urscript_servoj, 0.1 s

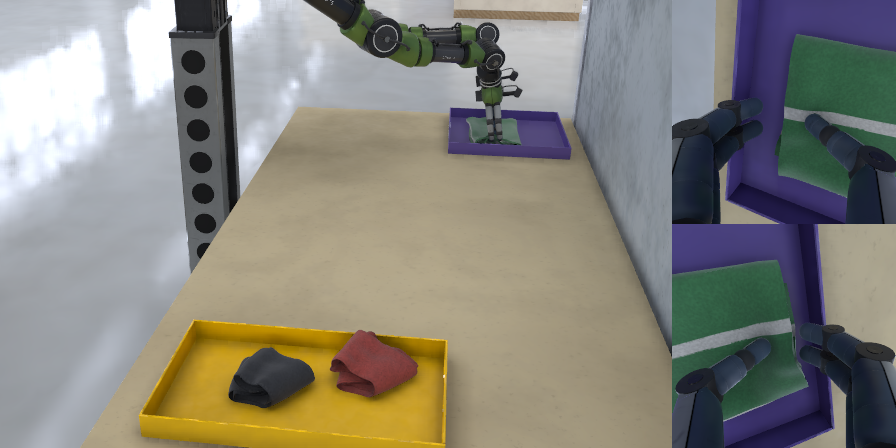R joints -25 48 35 17 -63 115, 703 54 845, 14 -30 -94, -16 -95 28, 26, tips 0 -21 144, 12 22 145, -12 22 146. L joints 6 37 55 25 -86 79, 721 282 846, 18 28 -94, 1 -96 -28, 38, tips 0 28 146, 12 -27 147, -12 -27 147. Torso joints 638. Base. Camera 375 -2090 1571, -6 90 -43, 100 6 0
servoj([-0.4417, 0.8363, 0.6132, 0.2922, -1.0938, 2.0011]) # right
rq_move(203) # right
set_thumb([0.000, -0.021, 0.144]) # right
set_index([0.012, 0.022, 0.145]) # right
set_middle([-0.012, 0.022, 0.146]) # right
servoj([0.1117, 0.6475, 0.9606, 0.4343, -1.5027, 1.3714]) # left
rq_move(178) # left
set_thumb([0.000, 0.028, 0.146]) # left
set_index([0.012, -0.027, 0.147]) # left
set_middle([-0.012, -0.027, 0.147]) # left
set_torso([0.638])
set_base([0.000, 0.000, 0.0000])

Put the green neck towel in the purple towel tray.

servoj([-0.4507, 0.8490, 0.5989, 0.2045, -1.1214, 2.0494]) # right
rq_move(178) # right
set_thumb([0.000, -0.029, 0.145]) # right
set_index([0.012, 0.027, 0.147]) # right
set_middle([-0.012, 0.027, 0.146]) # right
servoj([0.1022, 0.6439, 0.9803, 0.3553, -1.5015, 1.3872]) # left
set_thumb([0.000, 0.029, 0.145]) # left
set_base([0.000, 0.000, 0.0001])
